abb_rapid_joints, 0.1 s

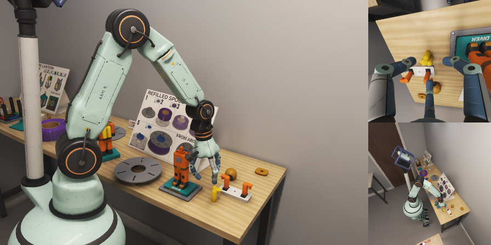R joints 19 14 125 -10 27 -75, 372 -165 955, 8 -15 -98, 43 90 -10, 63, tips 0 -40 147, 34 19 147, -34 20 147. Torso joints 284. Base. Camera -342 -753 1550, 65 65 -39, 71 -70 1
MoveAbsJ [19.3,14.0,125.0,-9.8,26.9,-75.3], vmax, fine, tool0;
g_MoveTo 63.0;
Set_thumb [0.0,-39.8,146.8];
Set_index [33.9,19.3,146.9];
Set_middle [-34.5,19.9,147.0];
Set_torso [284.5];
Set_base [0.0,0.0,0.0];

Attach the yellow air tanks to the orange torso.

MoveAbsJ [19.5,16.4,125.1,-9.7,23.7,-75.0], vmax, fine, tool0;
g_MoveTo 63.1;
Set_thumb [0.0,-40.6,146.7];
Set_index [34.6,19.9,146.9];
Set_middle [-34.2,19.9,147.0];
Set_base [-0.1,0.0,0.0];
